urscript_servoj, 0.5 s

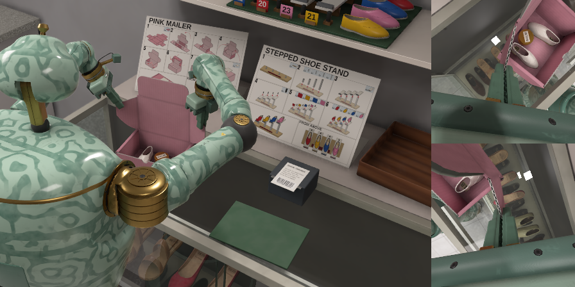R joints 93 21 -82 67 123 -108 13, 580 -114 183, 4 13 -99, 93 -38 -1, 2. L joints 56 26 -26 91 106 -123 19, 561 172 187, 24 -45 -86, -87 -49 1, 2. Torso joints 388. Base. Camera -617 -700 1105, 73 33 -60, 42 -91 2
servoj([1.6147, 0.3646, -1.4259, 1.1726, 2.1516, -1.8907, 0.2278]) # right
rq_move(251) # right
servoj([0.9751, 0.4559, -0.4489, 1.5951, 1.8419, -2.1531, 0.3270]) # left
rq_move(251) # left
set_torso([0.388])
set_base([0.000, 0.000, 0.0000])

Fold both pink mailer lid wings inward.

servoj([1.7232, 0.3815, -1.6135, 1.4180, 2.0930, -1.7434, 1.1545]) # right
rq_move(255) # right
servoj([0.9620, 0.4495, -0.6893, 1.9511, 1.5073, -2.2381, 1.3920]) # left
rq_move(255) # left
set_base([0.000, 0.000, -0.0003])
